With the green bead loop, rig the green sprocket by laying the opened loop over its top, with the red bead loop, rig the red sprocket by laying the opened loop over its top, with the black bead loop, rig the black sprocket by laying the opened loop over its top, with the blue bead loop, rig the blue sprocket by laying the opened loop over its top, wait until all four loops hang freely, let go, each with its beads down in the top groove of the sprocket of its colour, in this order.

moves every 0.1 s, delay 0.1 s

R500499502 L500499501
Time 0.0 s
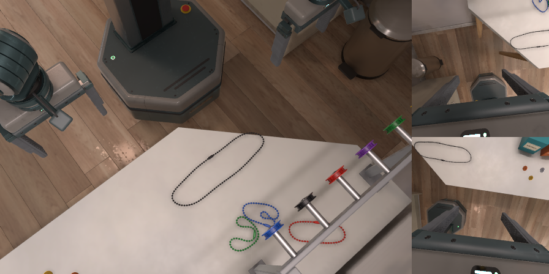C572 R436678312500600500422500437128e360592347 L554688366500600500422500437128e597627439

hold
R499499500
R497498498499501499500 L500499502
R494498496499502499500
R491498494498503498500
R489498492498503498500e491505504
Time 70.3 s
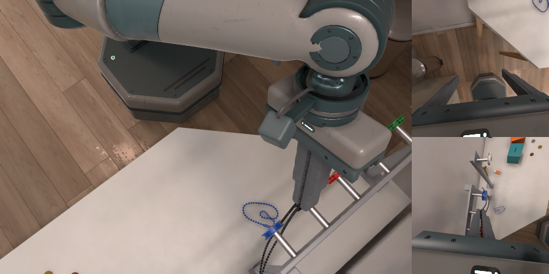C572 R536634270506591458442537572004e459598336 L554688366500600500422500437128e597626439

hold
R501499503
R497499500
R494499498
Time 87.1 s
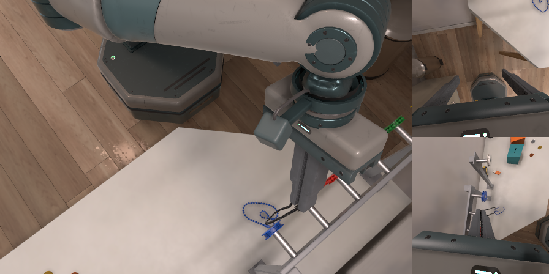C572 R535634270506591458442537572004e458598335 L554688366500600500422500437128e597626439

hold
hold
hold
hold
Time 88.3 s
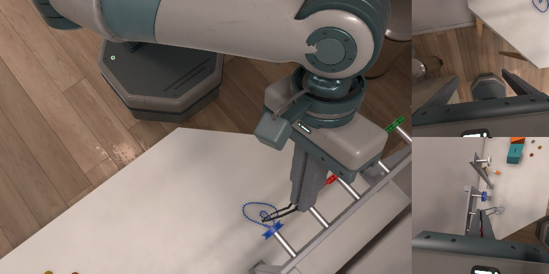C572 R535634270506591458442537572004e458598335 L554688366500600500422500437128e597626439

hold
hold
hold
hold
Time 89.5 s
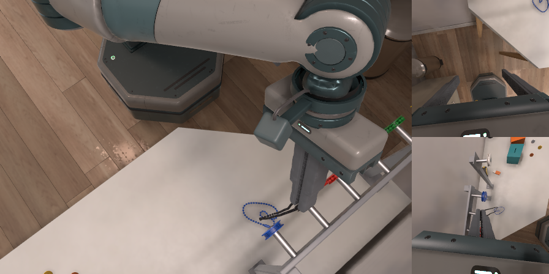C572 R535634270506591458442537572004e458598335 L554688366500600500422500437128e597626439

hold
hold
R502499504
R505499506
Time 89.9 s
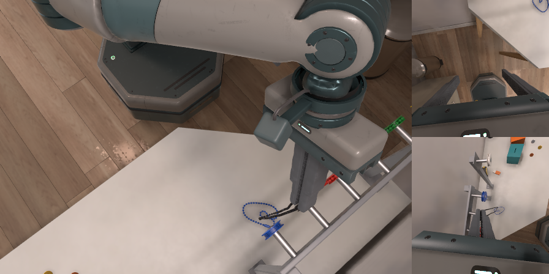C572 R535634270506591458442537572004e458598335 L554688366500600500422500437128e597626439

R508499508
R508499508
R508499508
R506499507
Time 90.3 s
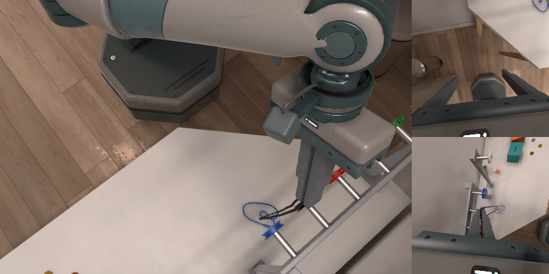C572 R537634271506591458442537572004e460598336 L554688366500600500422500437128e597626439

R504499506
R502499504
hold
R500499502500500499500
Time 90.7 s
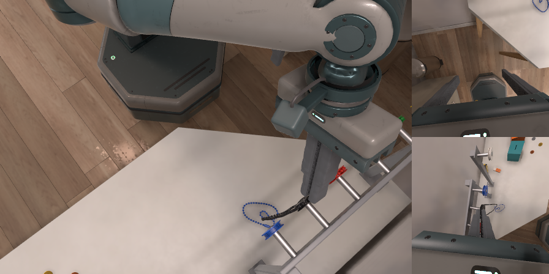C572 R539634272506591458442537572004e461598337 L554688366500600500422500437128e597626439

hold
hold
hold
hold
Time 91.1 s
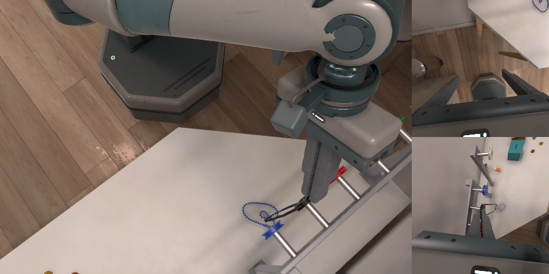C572 R539634273507591458442538572004e461598337 L554688366500600500422500437128e597626439

hold
hold
hold
hold
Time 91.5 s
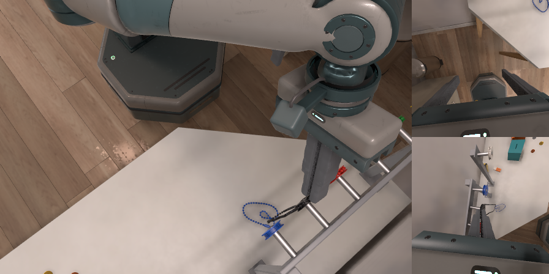C572 R539634273507591458442538572004e461598337 L554688366500600500422500437128e597626439

hold
hold
hold
hold
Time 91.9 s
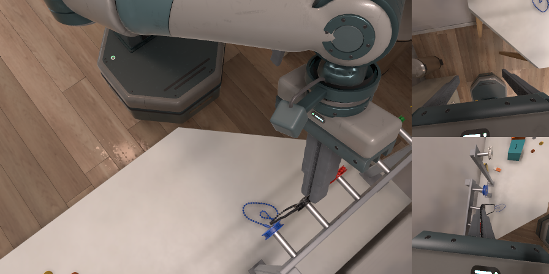C572 R539634273507591458442538572004e461598337 L554688366500600500422500437128e597626439

hold
hold
hold
hold
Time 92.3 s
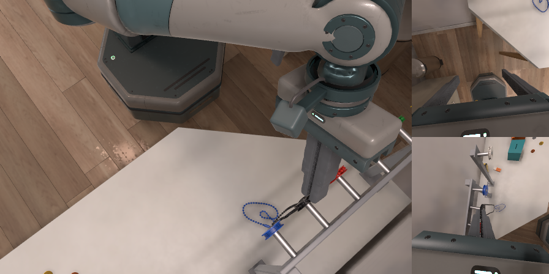C572 R539634273507591458442538572004e461598337 L554688366500600500422500437128e597626439

hold
hold
hold
hold
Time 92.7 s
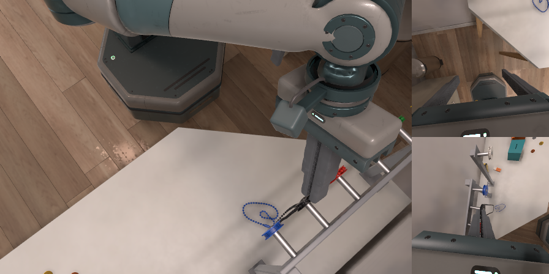C572 R539634273507591458442538572004e461598337 L554688366500600500422500437128e597626439

hold
hold
hold
hold
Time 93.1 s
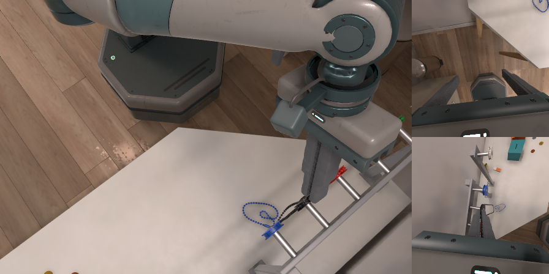C572 R539634273507591458442538572004e461598337 L554688366500600500422500437128e597626439

hold
hold
hold
hold
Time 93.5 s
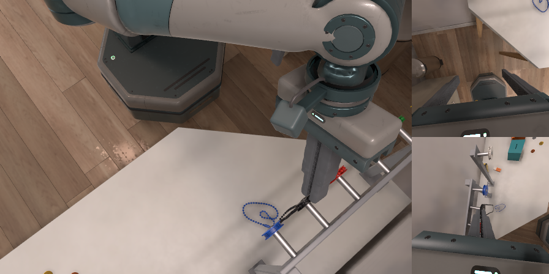C572 R539634273507591458442538572004e461598337 L554688366500600500422500437128e597626439

hold
hold
hold
hold
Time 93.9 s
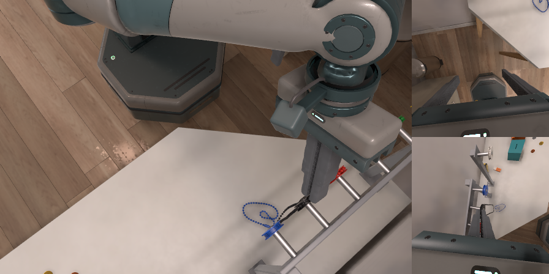C572 R539634273507591458442538572004e461598337 L554688366500600500422500437128e597626439

hold
hold
R498499501
R496499499
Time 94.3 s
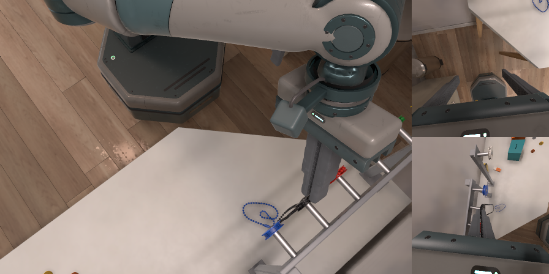C572 R539634273507591458442538572004e461598337 L554688366500600500422500437128e597626439

R494499498
R493499497
R492499496
R492499496
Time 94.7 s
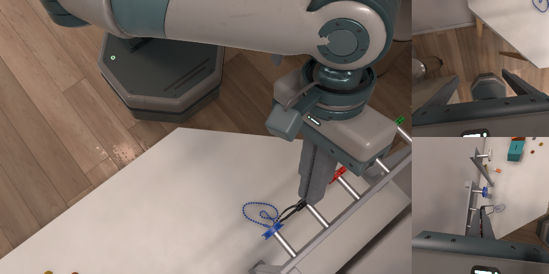C572 R538634271507591458442538572004e460598336 L554688366500600500422500437128e597626439

R492499496
R493499497
R494499498
hold
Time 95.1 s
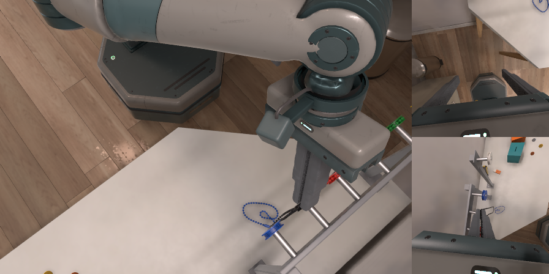C572 R536634270507591458442538572004e458598335 L554688366500600500422500437128e597626439

hold
hold
hold
hold
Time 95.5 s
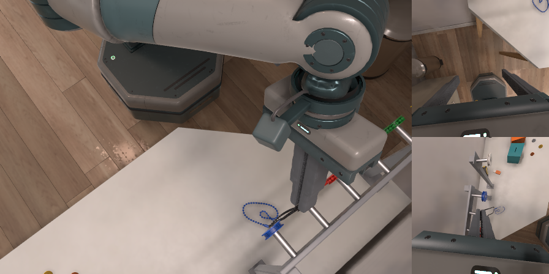C572 R535634269507591458442538572004e458598335 L554688366500600500422500437128e597626439

hold
hold
hold
hold
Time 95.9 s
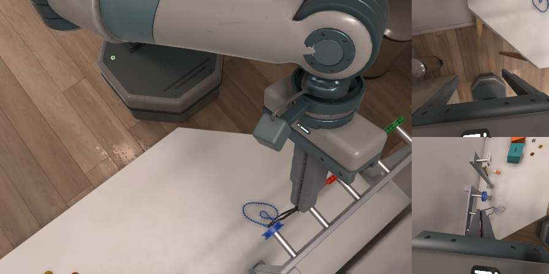C572 R535634269507591458442538572004e458598335 L554688366500600500422500437128e597626439

hold
hold
hold
hold
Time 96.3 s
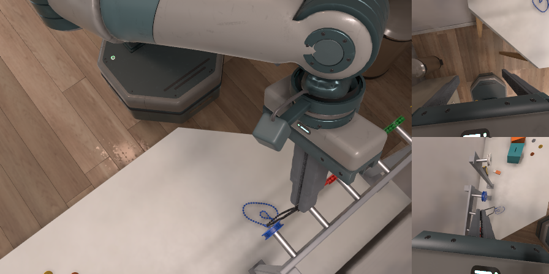C572 R535634269507591458442538572004e458598335 L554688366500600500422500437128e597626439

hold
hold
hold
hold
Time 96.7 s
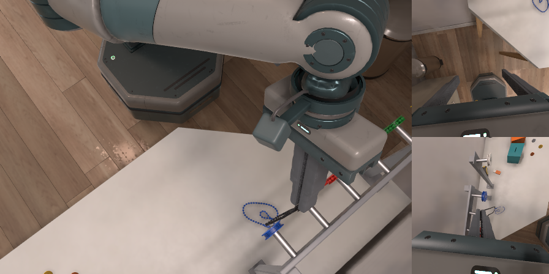C572 R535634269507591458442538572004e458598335 L554688366500600500422500437128e597626439

hold
hold
R499499502499500500513
hold
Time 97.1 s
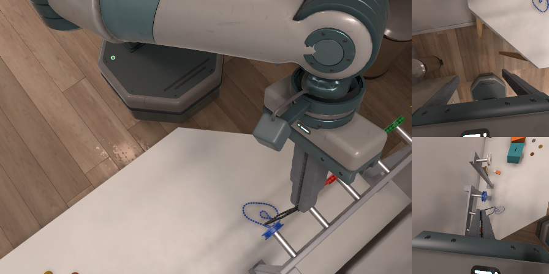C572 R535634269507591458442538572005e458598335 L554688366500600500422500437128e597626439

hold
R499499502500500500500
hold
hold
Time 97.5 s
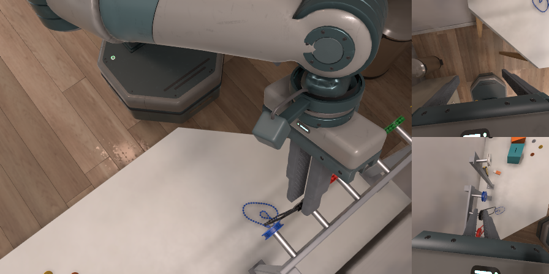C572 R535634269507590458442538572017e457598335 L554688366500600500422500437128e597626439

hold
hold
hold
hold
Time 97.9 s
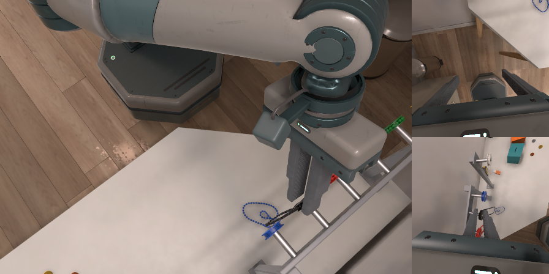C572 R535634270507590458442538572017e457598335 L554688366500600500422500437128e597626439

hold
hold
hold
hold
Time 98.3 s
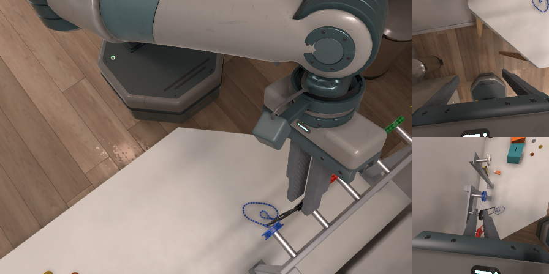C572 R535634270507590458442538572017e457598335 L554688366500600500422500437128e597626439

hold
hold
hold
hold
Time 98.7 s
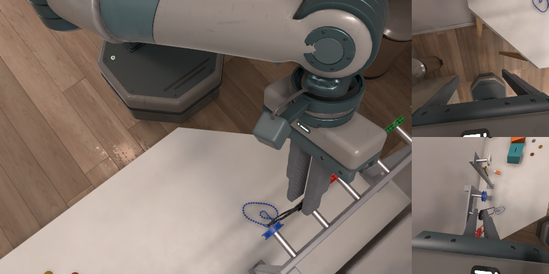C572 R535634270507590458442538572017e457598335 L554688366500600500422500437128e597626439

hold
R496498506500498501500
R492497511500495502500
R484497520500491503500
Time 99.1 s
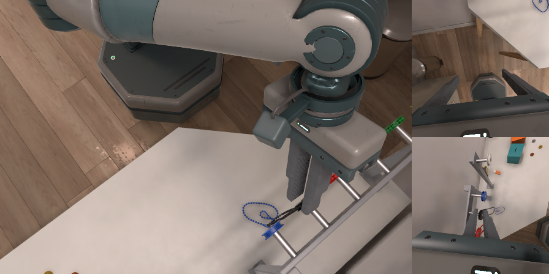C572 R535634270507591458441538572017e457598335 L554688366500600500422500437128e597626439

R478500527500487504500
R474510530501482505500
R474523529501478507500
R478540523501476508500
